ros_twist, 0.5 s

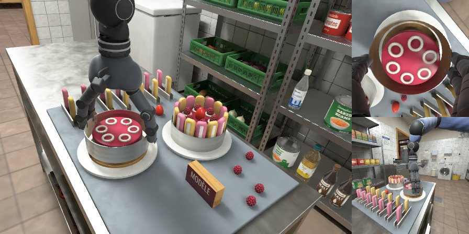R 621 207 85, -1 0 -100, -71 71 0, 143, tips 0 -84 177, 15 82 179, -15 82 179. Base. Camera 478 -252 434, 46 70 -55, 86 -50 9

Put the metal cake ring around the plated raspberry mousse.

twist: {linear: {x: -0.001, y: -0.001, z: -0.011}, angular: {x: 0.00, y: 0.00, z: 0.00}}
gripper: {position: 0.128}
thumb: {thumb_x: 0.000, thumb_y: 0.000, thumb_z: 0.000}
index: {index_x: 0.000, index_y: 0.000, index_z: 0.000}
middle: {middle_x: 0.000, middle_y: 0.000, middle_z: 0.000}
cmd_vel: {linear: {x: 0.000, y: 0.000}, angular: {z: 0.000}}
